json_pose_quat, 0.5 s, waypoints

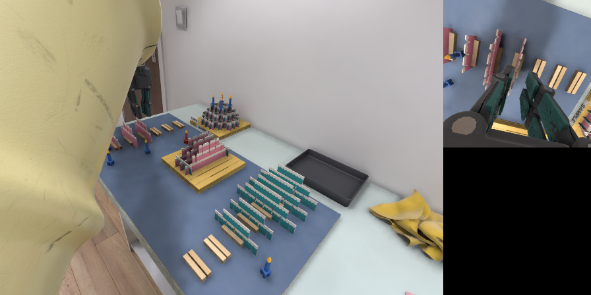R 858 144 917, -1 -1 -100, 85 -53 -1, 22. Camera 232 -288 1229, 83 18 -53, 25 -97 6
{"arm": {"position": [0.858, 0.144, 0.917], "rotation": [0.000, -0.875, -0.484, 0.007], "gripper": 0.022}}

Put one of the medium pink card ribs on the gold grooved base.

{"arm": {"position": [0.858, 0.153, 0.917], "rotation": [0.002, -0.875, -0.484, 0.004]}}
